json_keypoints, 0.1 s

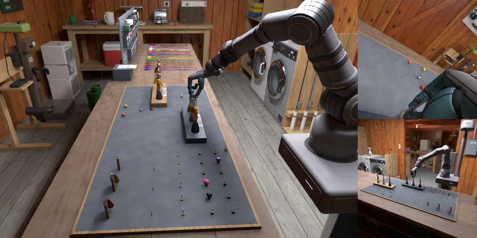R 457 -298 150, 14 4 -99, 88 -47 10, 1, tips 13 29 105, 13 48 106, 5 37 59. Base. Camera 571 638 535, -5 -88 -46, -100 6 0
{"arm": {"points": [441.0, -302.9, 268.9, 448.2, -292.8, 149.1, 466.4, -302.6, 151.1], "thumb": [12.8, 29.2, 104.8], "index": [13.2, 48.4, 106.2], "middle": [5.5, 36.8, 58.7]}, "base": [0.0, 0.0, 0.000]}

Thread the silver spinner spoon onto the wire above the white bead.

{"arm": {"points": [440.6, -303.1, 268.5, 446.6, -292.3, 148.6, 467.1, -303.4, 150.9], "thumb": [12.8, 26.7, 104.8], "index": [13.2, 50.9, 106.2], "middle": [5.4, 36.8, 58.6]}, "base": [0.0, -0.1, 0.000]}
